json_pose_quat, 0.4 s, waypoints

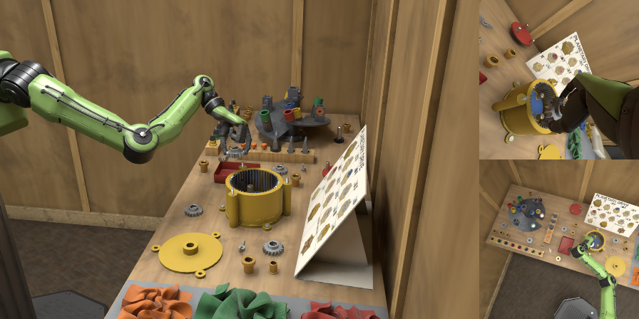R 397 -627 189, -43 -22 -88, 25 -96 12, 32, tips 14 15 124, 15 78 125, 6 45 63, -10 43 56. Base. Camera -723 -1260 782, 79 44 -44, 47 -88 -2
{"arm": {"position": [0.397, -0.627, 0.189], "rotation": [0.086, 0.963, 0.111, -0.231], "gripper": 0.032, "thumb": [0.014, 0.015, 0.124], "index": [0.015, 0.078, 0.125], "middle": [0.006, 0.045, 0.063], "ring": [-0.010, 0.043, 0.056]}, "base": [0.000, 0.000, 0.000]}

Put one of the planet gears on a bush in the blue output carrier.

{"arm": {"position": [0.335, -0.692, 0.173], "rotation": [-0.027, 0.965, -0.112, -0.234], "gripper": 0.017, "thumb": [0.016, 0.039, 0.120], "index": [0.017, 0.054, 0.121]}}
